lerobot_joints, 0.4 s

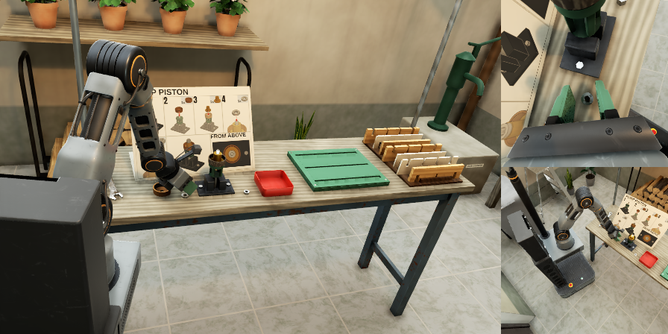R joints 16 31 127 -119 24 -31, 475 -191 40, 41 -50 -77, -77 -64 0, 36. Torso joints 467. Base. Camera -586 -261 778, 85 -10 -52, -4 -99 12
{"j1.pos": 16.2, "j2.pos": 30.6, "j3.pos": 127.2, "j4.pos": -119.4, "j5.pos": 24.5, "j6.pos": -31.1, "grip.pos": 38, "t1.pos": 467.2, "forward.pos": 0.0, "left.pos": 0.0, "turn_left.pos": 0.0}

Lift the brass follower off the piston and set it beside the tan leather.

{"j1.pos": 18.5, "j2.pos": 20.5, "j3.pos": 122.8, "j4.pos": -87.3, "j5.pos": 20.9, "j6.pos": -66.6, "grip.pos": 42, "t1.pos": 467.2, "forward.pos": 0.0, "left.pos": 0.0, "turn_left.pos": 0.0}
